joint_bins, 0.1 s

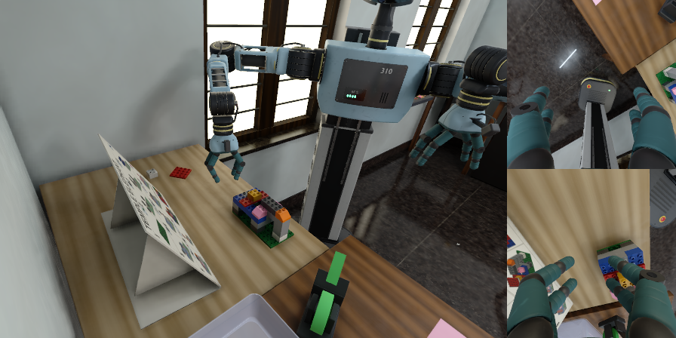R joints 97 97 -111 117 -94 67 81, 390 -407 127, 16 12 -98, -49 87 3, 46, tips 18 -31 131, 19 31 131, -19 30 131, -19 -30 131. L joints 101 45 -83 108 -78 102 -14, 431 150 312, -1 0 -100, 19 -98 0, 112, tips 19 66 131, 19 -66 131, -19 -66 131, -19 66 131. Torso joints 674. Base. Camera 1117 -221 624, -84 -12 -53, -18 98 8

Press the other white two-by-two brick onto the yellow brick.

128 136 128 120 127 128 134 104 128 128 128 128 128 128 128 128 128 128 128 128 128 128 128 128 128 128 128 255 128 128 128 128 128 128 128 128 128 128 128 128 128 128 128 128
